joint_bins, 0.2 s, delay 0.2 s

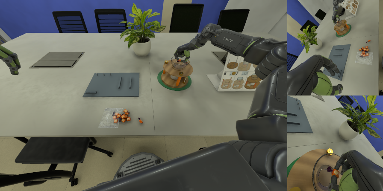R joints 108 57 -112 64 -65 54 158, 605 -420 154, -1 0 -100, 93 38 -1, 6, tips 18 31 106, 18 61 108, 7 44 67, -10 41 60, -21 41 54. L joints 125 68 -91 91 125 -89 -29, 425 312 340, 0 0 -100, -48 88 0, 29, tips 15 -25 125, 24 -68 125, 7 -69 125, -10 -40 66, -21 -39 59. Torso joints 298. Base. Head -16 50. Camera 96 -21 511, 61 -17 -77, -27 -96 0

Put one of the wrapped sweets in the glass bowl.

128 128 128 128 128 128 129 8 128 128 128 128 128 128 128 128 128 128 128 128 128 128 128 128 128 128 128 128 128 128 77 128 128 128 128 128 128 128 128 128 128 128 128 128 128 128 128 128 128 128 128 128
